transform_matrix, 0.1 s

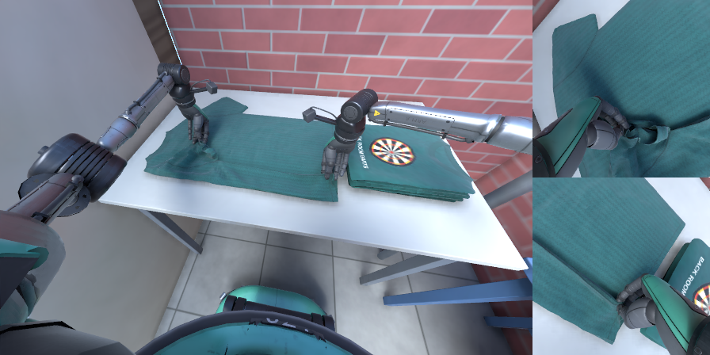R 496 -101 835, -57 0 -82, 82 0 -57, 0, tips 13 49 120, 21 58 126, 2 57 125, -13 51 122, -28 53 109. L 580 343 841, -59 -1 -81, -81 -1 59, 0, tips 13 -55 118, 23 -55 125, 4 -60 127, -12 -50 122, -28 -51 109. Base. Head 10 45. Camera 140 14 1272, 59 12 -80, 17 -98 -2
right matrix: 0.004 0.822 -0.569 0.496 1.000 -0.002 0.005 -0.101 0.002 -0.569 -0.822 0.835; gripper: 0.000; thumb: 0.013 0.049 0.120; index: 0.021 0.058 0.126; middle: 0.002 0.057 0.125; ring: -0.013 0.051 0.122; little: -0.028 0.053 0.109
left matrix: 0.009 -0.811 -0.585 0.580 -1.000 -0.006 -0.006 0.343 0.001 0.585 -0.811 0.841; gripper: 0.000; thumb: 0.013 -0.055 0.118; index: 0.023 -0.055 0.125; middle: 0.004 -0.060 0.127; ring: -0.012 -0.050 0.122; little: -0.028 -0.051 0.109
base: 0.000 0.000 0.000
head: 0.175 0.784

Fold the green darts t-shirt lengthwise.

right matrix: 0.004 0.816 -0.578 0.499 1.000 0.002 0.010 -0.101 0.009 -0.578 -0.816 0.835; thumb: 0.021 0.080 0.100; index: 0.019 0.032 0.114; middle: 0.004 0.045 0.119
left matrix: 0.009 -0.811 -0.585 0.583 -1.000 -0.006 -0.007 0.343 0.002 0.585 -0.811 0.840; thumb: 0.020 -0.078 0.102; index: 0.019 -0.031 0.113; middle: 0.005 -0.042 0.118; little: -0.027 -0.052 0.109
